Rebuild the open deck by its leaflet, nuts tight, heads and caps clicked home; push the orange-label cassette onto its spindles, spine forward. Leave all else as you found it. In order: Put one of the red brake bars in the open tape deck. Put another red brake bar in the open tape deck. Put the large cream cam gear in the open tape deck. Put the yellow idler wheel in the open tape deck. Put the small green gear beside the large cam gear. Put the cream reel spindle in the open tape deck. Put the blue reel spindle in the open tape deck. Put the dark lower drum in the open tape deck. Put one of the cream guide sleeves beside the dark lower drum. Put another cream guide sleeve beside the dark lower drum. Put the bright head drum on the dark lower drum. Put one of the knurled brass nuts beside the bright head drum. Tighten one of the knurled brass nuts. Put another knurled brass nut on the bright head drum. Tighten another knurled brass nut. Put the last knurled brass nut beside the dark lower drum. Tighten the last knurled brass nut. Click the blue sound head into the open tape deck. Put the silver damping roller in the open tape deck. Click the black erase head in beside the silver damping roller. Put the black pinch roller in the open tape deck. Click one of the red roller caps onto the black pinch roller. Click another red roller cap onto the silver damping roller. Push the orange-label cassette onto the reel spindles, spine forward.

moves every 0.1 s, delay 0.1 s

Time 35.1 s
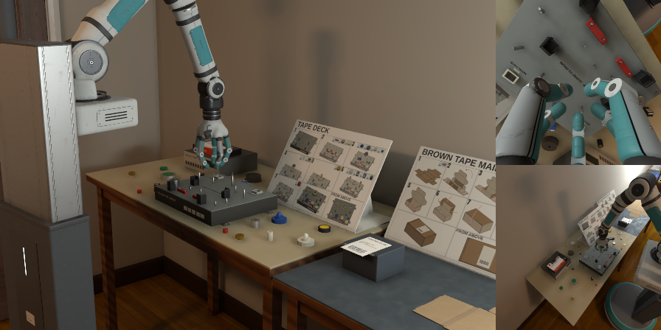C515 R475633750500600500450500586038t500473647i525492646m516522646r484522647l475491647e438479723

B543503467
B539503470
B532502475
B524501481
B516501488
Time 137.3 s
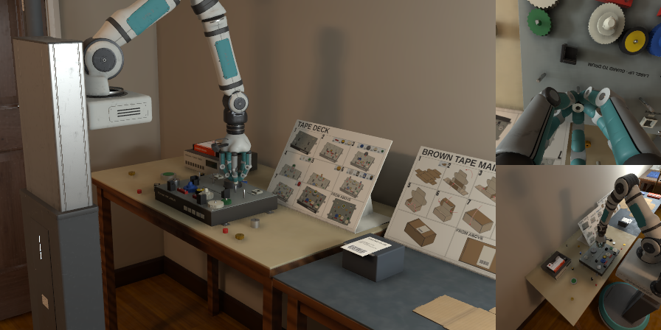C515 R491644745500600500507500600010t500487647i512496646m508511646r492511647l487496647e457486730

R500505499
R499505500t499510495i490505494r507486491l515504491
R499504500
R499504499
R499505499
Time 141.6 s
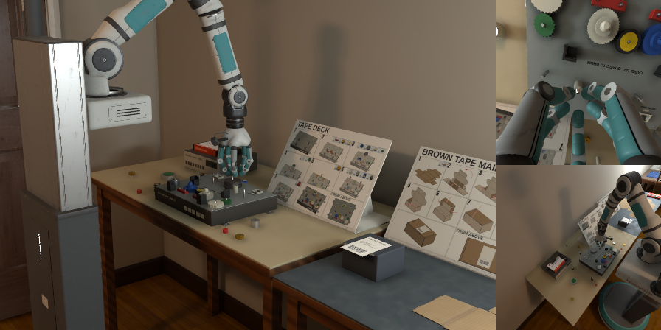C515 R491638745500600500507500600025t500479646i519494646m512517647r488517647l480494647e454482729

hold
hold
hold
B506500500
B517501501
B528501501
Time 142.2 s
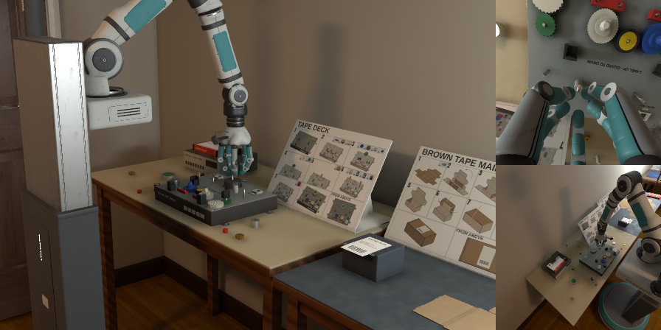C515 R491637745500600500507500600025t500479646i519494646m512517647r488517647l480494647e454482729

R502501502 B534501501
B534501501
B528501501
B518501501
hold
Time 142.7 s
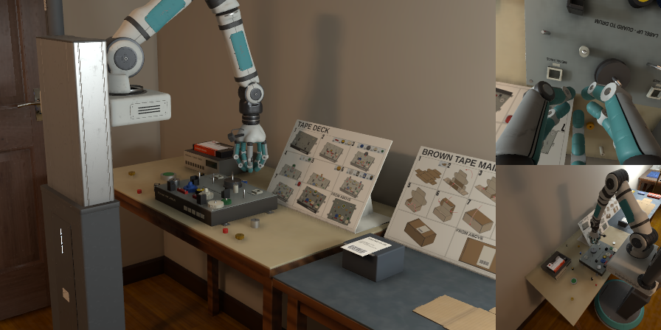C515 R505638757500600499506501600025t500479646i519494646m512517647r488517647l480494647e467482740

hold
hold
hold
hold
hold
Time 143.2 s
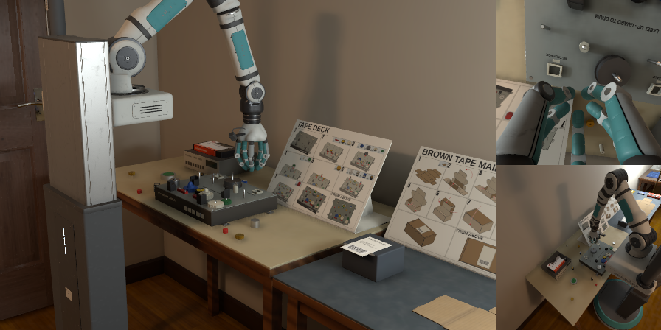C515 R505638757500600500506500600025t500479646i519494646m512517647r488517647l480494647e468482741

hold
hold
R501499507
R503499517500499500500
R504500527500498500500
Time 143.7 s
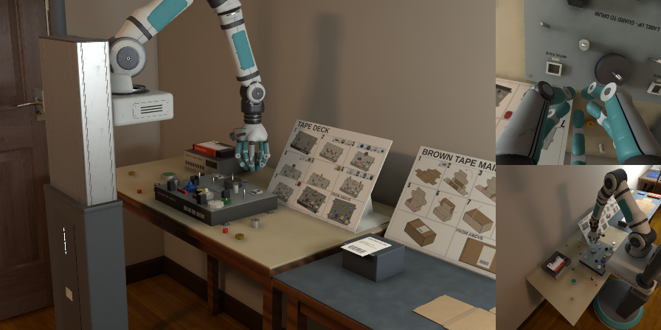C515 R505638759500600500506500600025t500479646i519494646m512517647r488517647l480494647e468482742

R506499533500497500500
R507499536500497500500
R508499536501497500500
R510499536501497500500
R511499535501497500500
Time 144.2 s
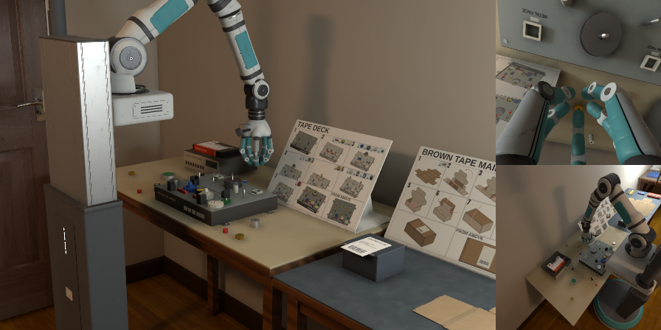C515 R509638777500600499501501600025t500479646i519494646m512517647r488517647l480494647e467486751

R513499535501497500500
R515499534500496500500
R517499535500496500500
R519499537501496500500
R521499539501496499500
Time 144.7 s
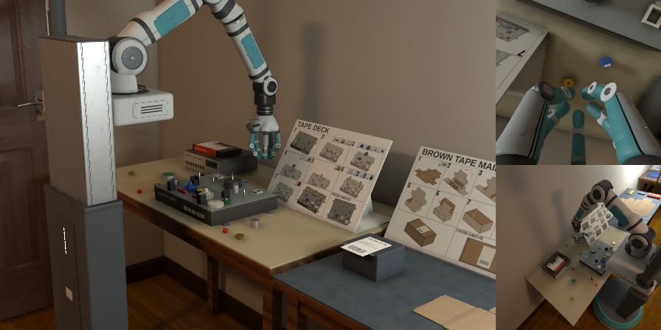C515 R517638797500600499495501600025t500479646i519494646m512517647r488517647l480494647e468494760

R522499538501497499500
R520500535501497500500
R518500530501497500500
R516501525501498500500
R513503522500498500500
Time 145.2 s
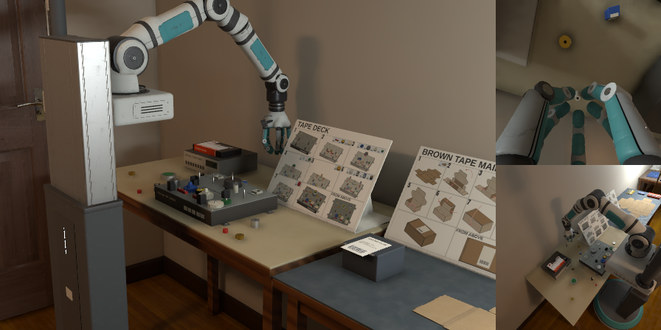C515 R528638818500600500488500599025t500479646i519494646m512517647r488517647l480494647e471507768

R510505518
R508506514501499499500
R506508509
R504509504
R501506501
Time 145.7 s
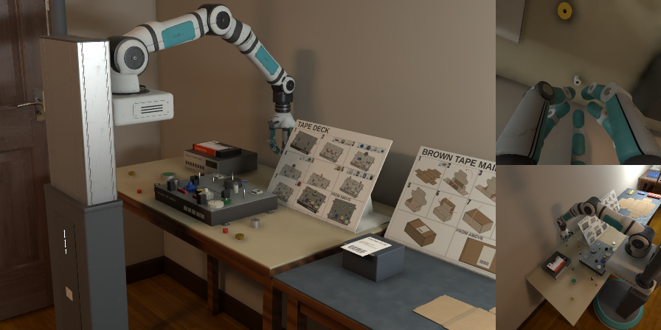C515 R534641827500600500486500599025t500479646i519494646m512517647r488517647l480494647e472518772

hold
hold
R500499499
hold
R500501498
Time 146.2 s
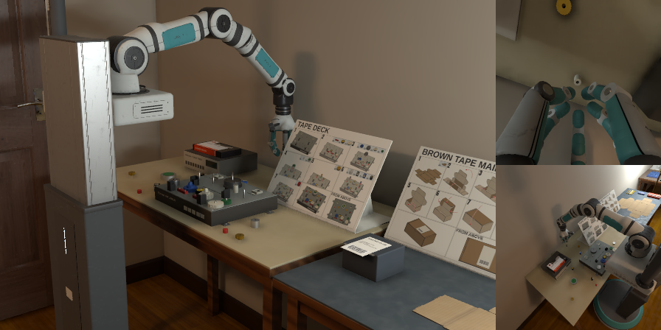C515 R534643828500600500486500599025t500479646i519494646m512517647r488517647l480494647e473520773

R500509498
R501518498
R501526498
R501530498500500500500
R500528499
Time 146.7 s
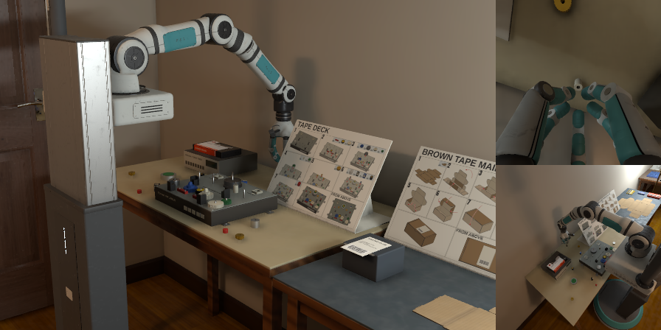C515 R535651828500600500486500599025t500479646i519494646m512517647r488517647l480494647e474526773

R499523499
R499517498
R500512498
R500505499
R499501499
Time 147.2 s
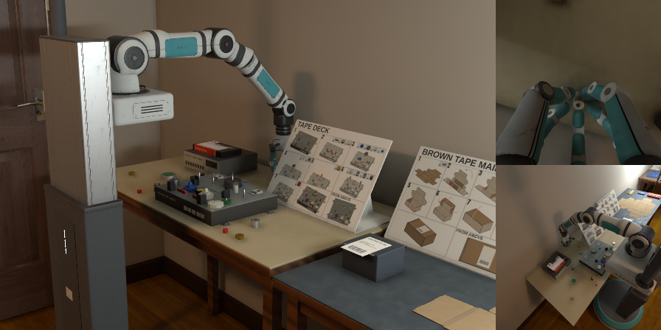C515 R535663828500600500486500599025t500479646i519494646m512517647r488517647l480494647e475537774

hold
hold
Rt500501500i499500500m499498500r501499500l502500500
Rt500505500i496501500m497496500r503496500l505501500
Rm497496500
Rt500505500i495501500m497496500r503496500l505502500
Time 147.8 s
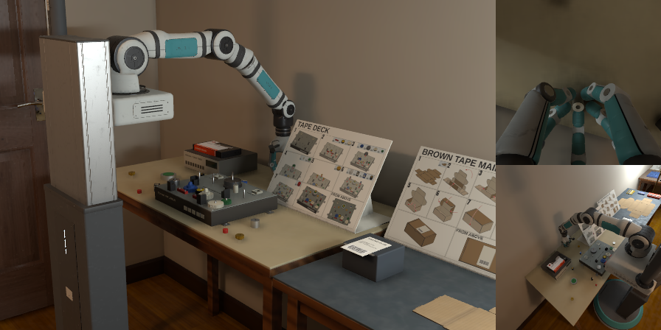C515 R535664828500600500486500599020t500482647i518494647m511515647r489515647l483494647e475537774

Rt500505500i495501500m497495500r503496500l505502500
Rt500505500i495502500m497495500r503496500l505502500
Rt500500499i495502500m499499500r500499500l506502500
Rt500503498i497501498m497496497r502496497l504501497
Rt500506496i493502495m494492494r505492494l508503494
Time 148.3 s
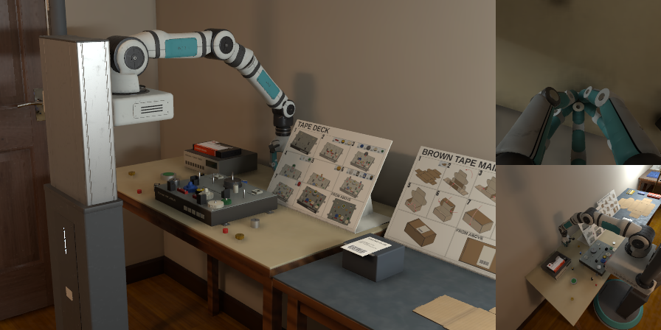C515 R535663828500600500486500599014t500485647i513496648m509512648r491512648l487496648e475537774

Rt500509495i489504492m492488492r508489492l512504491
R500497499t500509495i488504492m492489492r508489493l513505492
R500490499
R500482498l512504493
R500475498i489504494
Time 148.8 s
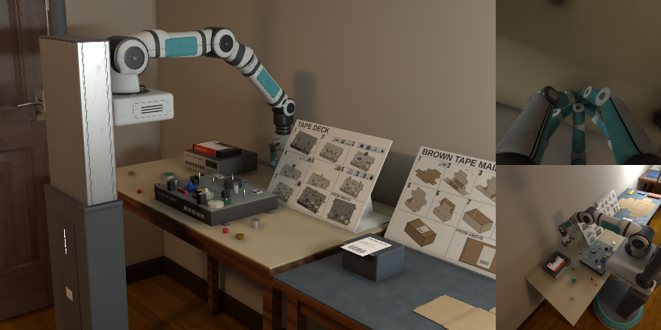C515 R535661828500600500486500599011t500487646i512495646m508511647r493511646l488496646e475536774

R499471498
R498472497
R497474496
R495477494
R493480493
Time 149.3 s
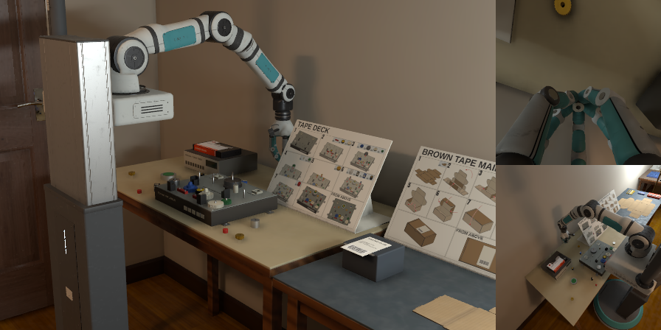C515 R534647827500600500486500599011t500487646i512495646m508511647r493511646l488496646e473523773

R491483491
R490484490500499501500
R488487488m493489493r506489493
R487490486500499500500
R485493484500498500500
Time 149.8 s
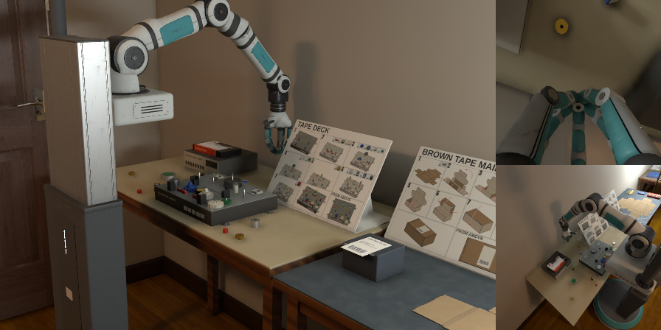C515 R528639822500600500485500599011t500487646i512495646m508511647r492511646l488496646e471511770

R483494483
R479496480499498500500
R474498476499497500500
R468499470500497501500
R465499466500496501500
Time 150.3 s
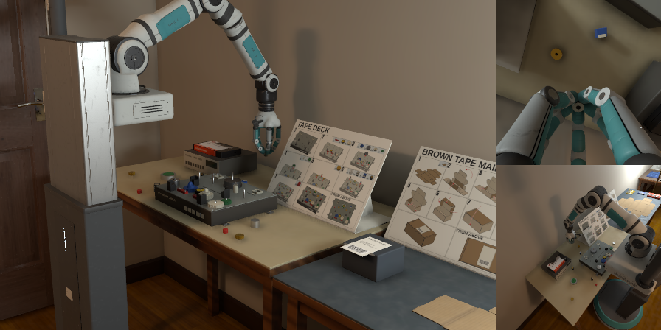C515 R516637811500600500481500598011t500487646i512495646m508511647r492511646l488496646e466499767

R463499465500496500500
R462499465500496500500
R462499464500496501500
R463499464500496501500
R463499465500496500500
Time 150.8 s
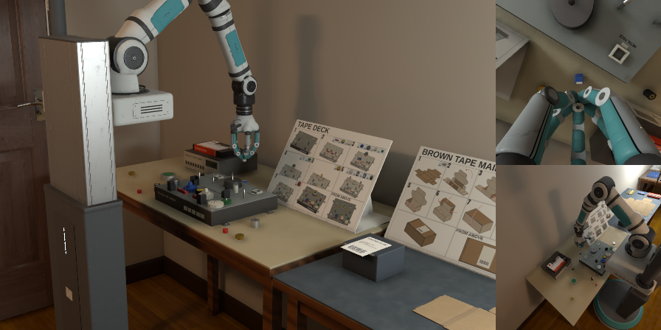C515 R496637792500600500473500596011t500487646i512495646m508511647r492511646l488496646e460486760

R464499466499497500500
R466499468499497500500
R470500472500497501500
R475501476500498501500
R479502480500498500500
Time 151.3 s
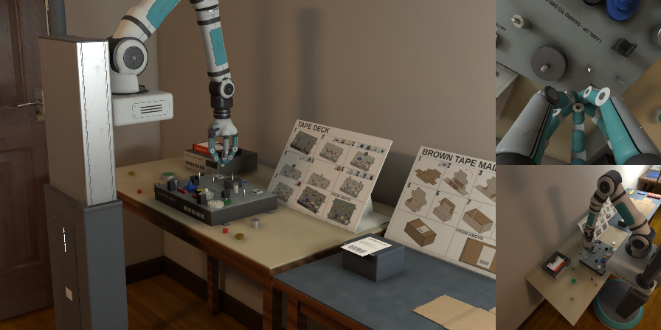C515 R477637776500600500467500595011t500487646i512495646m508511647r492511646l488496646e455478755

R484505484
R489506489
R494503494
R498500497
Rt500508496i488505493m494488493r506489493
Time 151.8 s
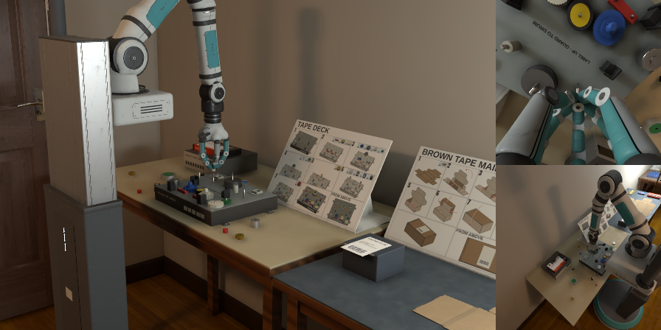C515 R471640770500600500466500594011t500487646i512495646m508511647r492511646l488496646e454478755

hold
hold
R500500499
R500502499
R500503499
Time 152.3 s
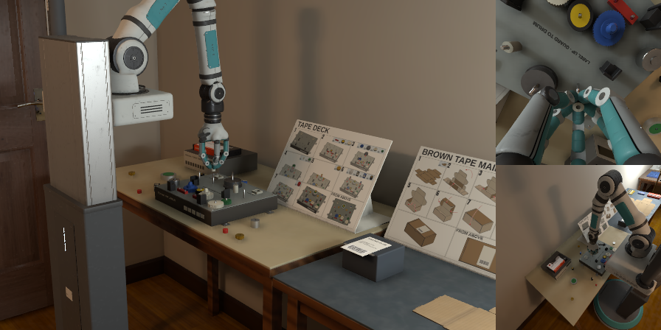C515 R471640770500600500466500594011t500486646i512495646m508510647r492511646l488496646e454478755

R500504498
R500505498
R500505499
R500505499
R500505499
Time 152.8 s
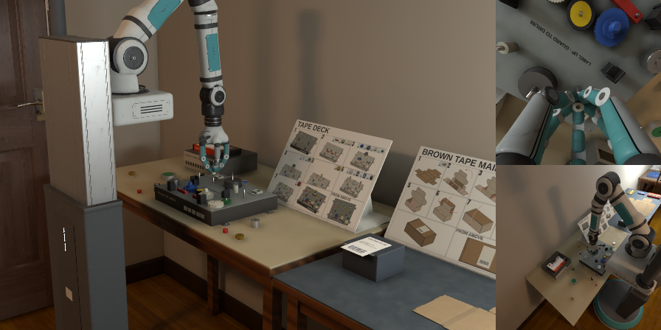C515 R471643770500600500466500594011t500486646i512495646m508510647r492511646l488496646e456480756

R500505499
R499505499
R499505498
R500504498
R500504499
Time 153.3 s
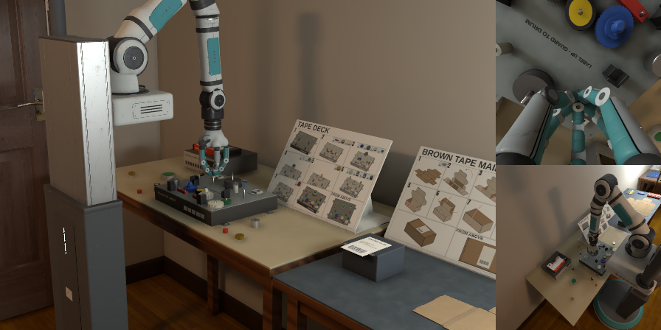C515 R471646769500600500466500594011t500486646i512495646m508510647r492511646l488496646e458483758

R500505499
R500505499
R500505499
R500505499
R499505498
